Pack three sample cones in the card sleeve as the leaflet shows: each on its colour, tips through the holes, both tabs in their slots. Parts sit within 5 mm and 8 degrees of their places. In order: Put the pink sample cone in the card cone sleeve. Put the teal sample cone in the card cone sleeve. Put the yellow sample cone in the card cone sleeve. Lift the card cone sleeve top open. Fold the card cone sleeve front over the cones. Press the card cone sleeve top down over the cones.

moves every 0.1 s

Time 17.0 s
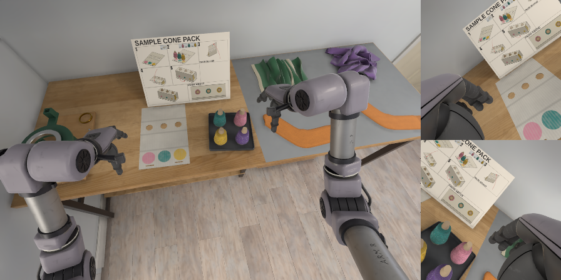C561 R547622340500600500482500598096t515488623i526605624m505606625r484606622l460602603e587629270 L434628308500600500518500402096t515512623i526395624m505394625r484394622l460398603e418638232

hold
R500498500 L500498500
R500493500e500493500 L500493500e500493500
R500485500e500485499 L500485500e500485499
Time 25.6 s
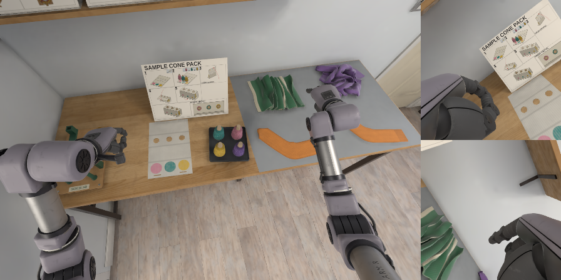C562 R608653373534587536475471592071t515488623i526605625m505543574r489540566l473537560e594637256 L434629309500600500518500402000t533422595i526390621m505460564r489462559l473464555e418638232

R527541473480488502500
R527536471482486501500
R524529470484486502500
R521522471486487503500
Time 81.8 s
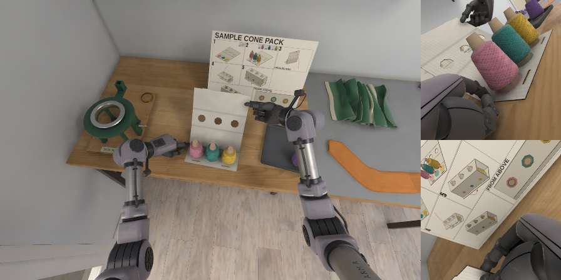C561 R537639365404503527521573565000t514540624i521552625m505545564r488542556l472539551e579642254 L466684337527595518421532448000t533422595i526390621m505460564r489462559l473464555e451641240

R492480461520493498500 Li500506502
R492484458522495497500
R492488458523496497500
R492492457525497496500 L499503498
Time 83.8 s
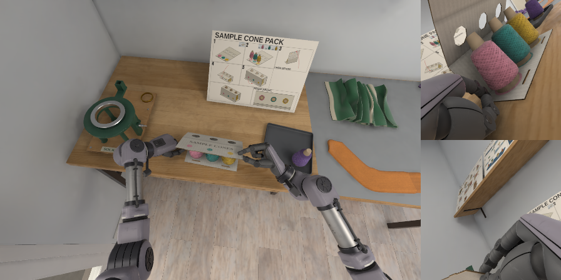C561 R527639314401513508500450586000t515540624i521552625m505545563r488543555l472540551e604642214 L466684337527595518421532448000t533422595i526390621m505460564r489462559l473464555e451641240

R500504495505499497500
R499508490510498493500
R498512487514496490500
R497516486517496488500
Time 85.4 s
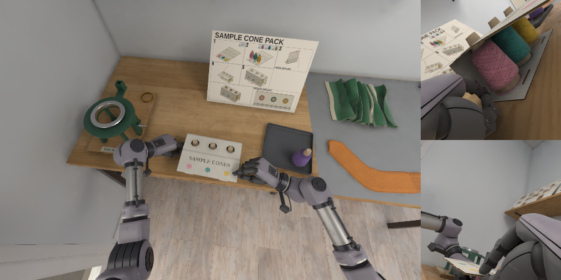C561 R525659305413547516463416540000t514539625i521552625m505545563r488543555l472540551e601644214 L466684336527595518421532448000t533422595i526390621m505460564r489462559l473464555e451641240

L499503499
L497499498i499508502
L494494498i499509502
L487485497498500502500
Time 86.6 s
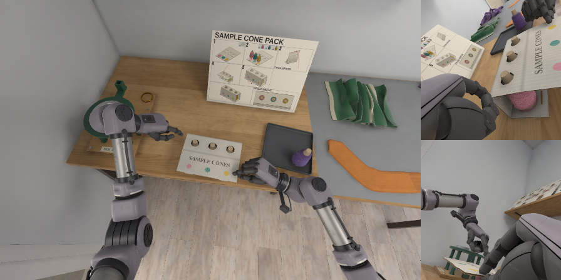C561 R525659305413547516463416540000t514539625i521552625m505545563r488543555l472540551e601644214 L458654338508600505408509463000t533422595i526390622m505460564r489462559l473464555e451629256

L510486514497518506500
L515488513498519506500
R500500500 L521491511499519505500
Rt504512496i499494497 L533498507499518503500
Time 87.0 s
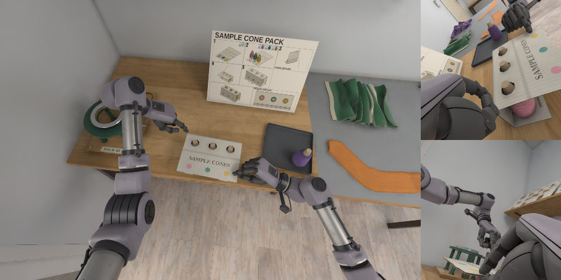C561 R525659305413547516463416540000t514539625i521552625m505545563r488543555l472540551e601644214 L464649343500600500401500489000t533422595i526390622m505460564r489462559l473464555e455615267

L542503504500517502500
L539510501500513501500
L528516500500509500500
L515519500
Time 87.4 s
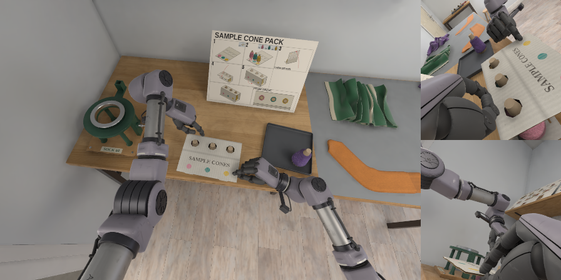C561 R524659305413547516463416540000t515539625i521552625m505545563r488543555l472540551e601644214 L480653344499600500400499510000t533422595i526390622m505460564r489462559l473464555e464607271

L505516501
L501512500
L500507500
L500507500
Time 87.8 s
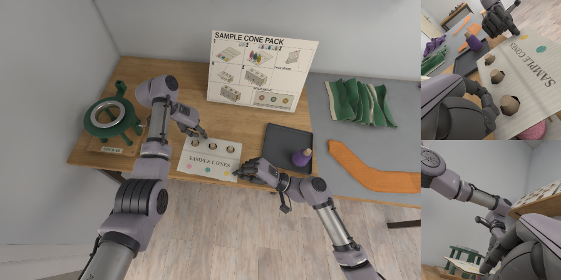C561 R525659305413547516463416540000t515539625i521552625m505545563r488543555l472540551e601644214 L481657344499600500401499511000t533422595i526390621m505460564r489462559l473464555e464606272

L500510499
L500510498500500501500i500501500
hold
Li500503501
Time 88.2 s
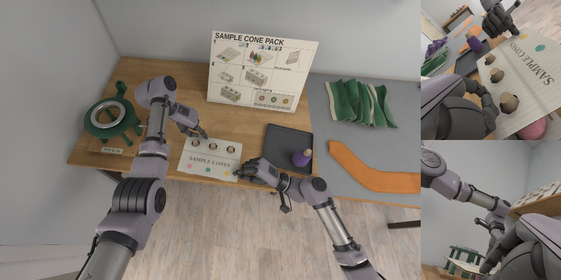C561 R525660305413547516463416540000t515539625i521552625m505545563r488543555l472540551e601644214 L481658345501600500401501511000t533422595i527388620m505460564r489462559l473464555e463606272

hold
R500500498501500499500 Li500504502
R500503498505498497500
R500506499510495494500 L501507496i500505502
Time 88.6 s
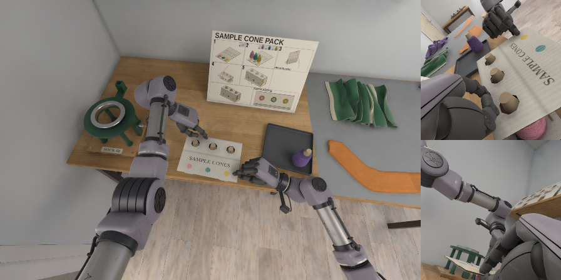C561 R525660305414548517461416537000t515539625i521552625m505545563r488543555l472540551e601644214 L481658345502600500401502511000t533422595i527388620m505460564r489462559l473464555e463606272

R500509500517494492500 L501507496
R500511500521493491500 L501507496i499506502
R500511501522492490500
R500510503522491489500 L500507496
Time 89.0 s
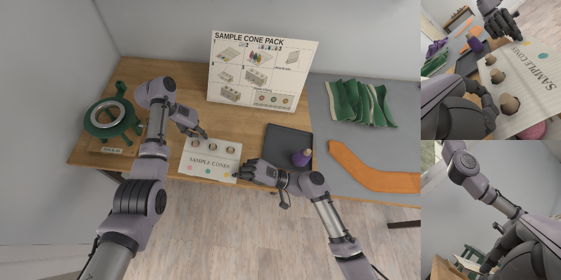C561 R524664305418552522448415508000t516539625i521553625m505545563r488543555l472540551e599645219 L481658344502600500401502511000t533422595i527388620m505460564r489462559l473464555e463607271

R500509505522491487500 L500507495
R500507505520491486500 Li499506503
R500506506520492486500
R500506508521492485500t500513495 L500508495
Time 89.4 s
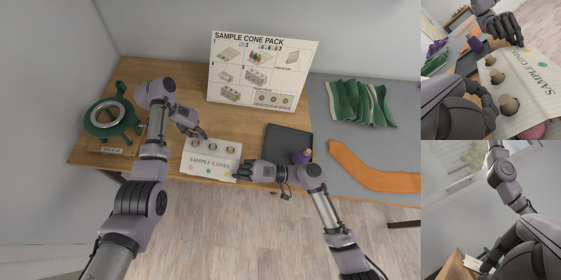C561 R525667307425559529435429475000t518538625i521553625m505545563r488543555l472540551e596646225 L481658344502600500401501510000t533422595i527389621m505460564r489462559l473464555e463608271

R500505509521493485500
R500505510521494486500 L499508495
R500504511522494487500 L499508495i500505502
R500503511522493489500
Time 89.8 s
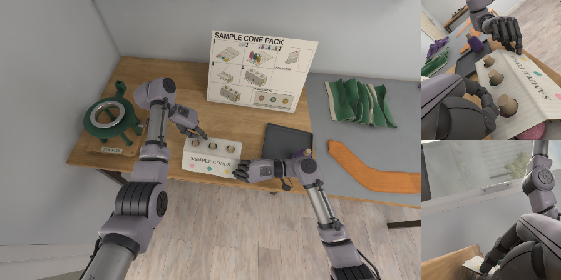C561 R526670311433562541427455449000t518538625i521553625m505545563r488543555l472540551e592647228 L481658344502600501400502510000t533422595i527389621m505460564r489462559l473464555e463609270

R501502510520494491500 L499507495
R501502508517495494500t498513495
R500501506513496496500 Li499505501
R500500505509498497500
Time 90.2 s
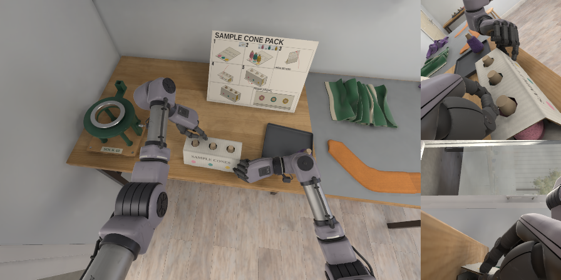C561 R526671315434556550429476434000t516539624i521553625m505545563r488543555l472540551e589647230 L481658343502600500401502510000t533422595i527388621m505460564r489462559l473464555e463609270

Li499507502
R499499501502500500500 Li499508502
Li499509503
hold
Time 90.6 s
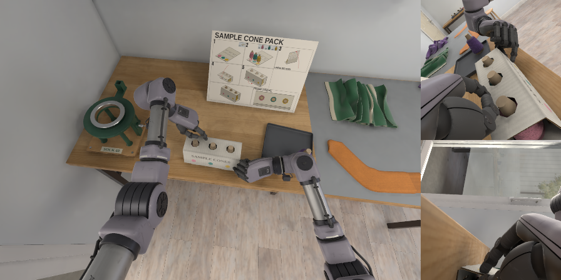C561 R526671315434554552429480432000t516539624i521553625m505545563r488543555l472540551e589647230 L481658343502600500401502510000t533422595i527389620m505460564r489462559l473464555e463609270

Li499509503
R499498501
R499496501502501499500 L499508496
R500497502506501498500 Li499510503
R500499503509500498500
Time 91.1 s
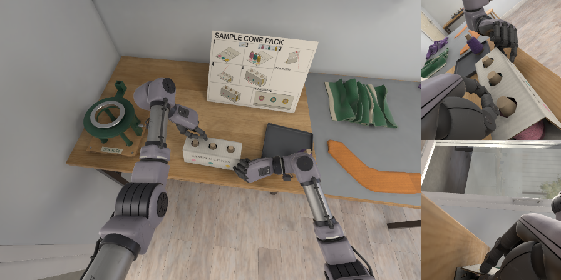C561 R526671316435553554429483432000t516539624i521554625m505545563r488543555l472540551e589647229 L481658343502600500401502511000t533422595i527389620m505460564r489462559l473464555e463609270

R500500504508500499500 Li499510504
R500501503506501499500 Li499509504
R499502502505501499500 Li499511504
R499503501505500499500 Li499510504
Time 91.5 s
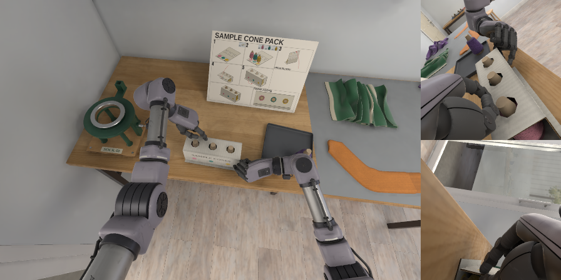C561 R527671317436549559429491431000t515540624i521553625m505545563r488543555l472540551e589648228 L481658343502600500401502511000t533422595i527389621m505460564r489462559l473464555e463609270

R500502502504500499500
R500501502504501499500 Li499510503
R500501502 Li499508503
R499501503503501500500
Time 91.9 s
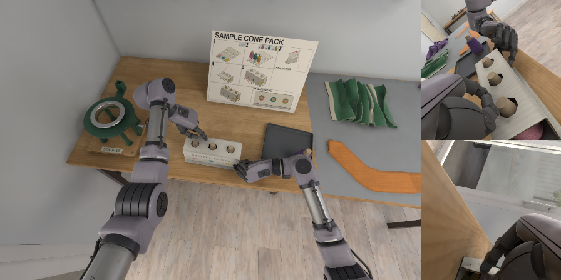C561 R527672318436546562429495430000t515540624i521554626m505545563r488543555l472540551e589648228 L481658343502600500401502511000t533422595i526390622m505460564r489462559l473464555e463609270

R499501503503501499500 Li499509503
R499501503503501499500 Li499510502
Li499510502
R499501502 Li499509502
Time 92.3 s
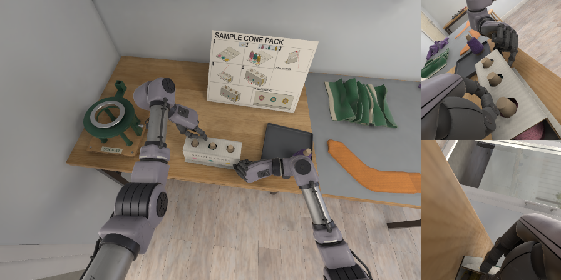C561 R527672318437544563429498430000t515540624i521554626m505545563r488543555l472540551e588648227 L481658343502600500401502510000t533422595i526390621m505460564r489462559l473464555e463609270

hold
Li499509503
Rt500508498i499493498 Li499510503
R500501501t500503499i500498499
Rt500499500i500501500
R500501501
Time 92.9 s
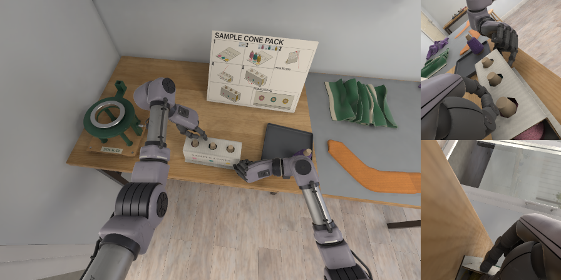C561 R527672318437544564429498430000t515539624i521556626m505545563r488543555l472540551e589648227 L481658343502600500401502510000t533422595i526390621m505460564r489462559l473464555e463609270

R502500500t500499500 L498507496
R506498497t500499500i500501500 L498503496
R511494495t500497500i500502500 L499496496i499510504
R513484493t500493500i500506499m500499503r500499503l500499502 L499488498i499510504
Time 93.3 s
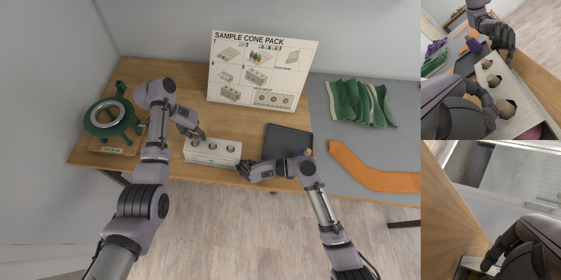C561 R530669317437544564428498430000t515537624i521558626m505545563r488543556l472540551e592647226 L481657342500600500401500511000t533422595i526397624m505460564r489462559l473464555e464610270

R513473493t500489500i501509499m500499506r500497506l500499504 L499481500
R511460495t500487501i501510500r500497507l500499504 L500477501i501495498
R509454496t500487500i501511500m500500506r500499506l500499504 L500477500i501493498
R507458496t500488500i501511500m500500506r500500504l500499504 L500480500i501492497
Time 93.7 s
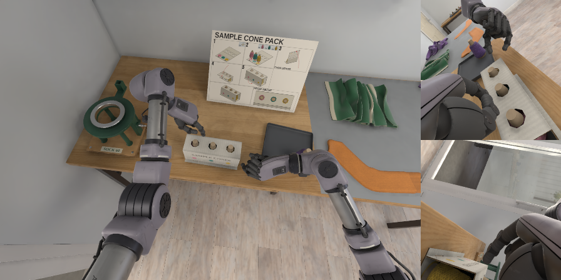C561 R535652315437545564428499431020t515522624i523571625m505543570r489540564l473539556e606640227 L480647342499600500401499511000t533422595i526394623m505460564r489462559l473464555e465609270

R505464497t501490500i501509500r500500503l500499503 L500484500i501495498
R503474498t500494500l500499502 L500489500
R502483499t500497500m500500501 L500493500
R501491500 L500496500
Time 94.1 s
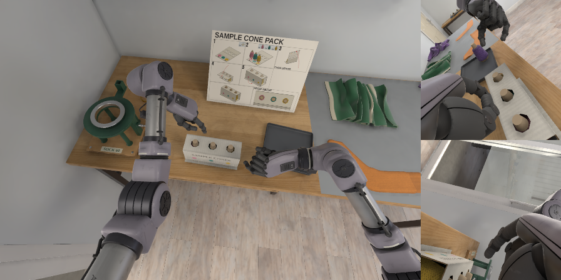C561 R536642314437545564428499430031t515514624i523578625m505543574r489540566l473538559e616632230 L481643342499600500401499511000t533422595i526390621m505460564r489462559l473464555e465607271

hold
R500500500
hold
hold
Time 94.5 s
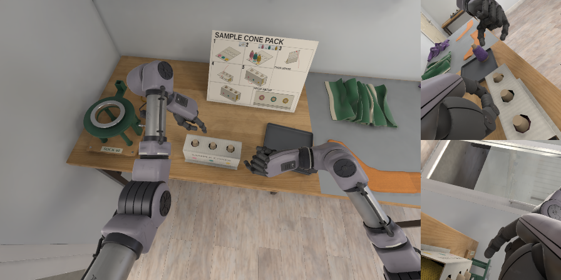C561 R536642314437544564428498430031t515514624i523578625m505543574r489540566l473538559e617631230 L481642342499600500401499511000t533422595i526390621m505460564r489462559l473464555e466607271

hold
hold
hold
hold
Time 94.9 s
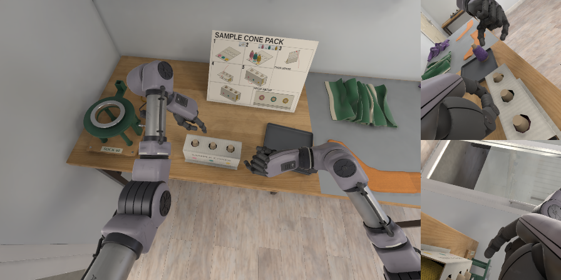C561 R536642314437544564428498430031t515514624i523578625m505543574r489540566l473538559e617631230 L481643342499600500401499511000t533422595i526390621m505460564r489462559l473464555e466607271

done
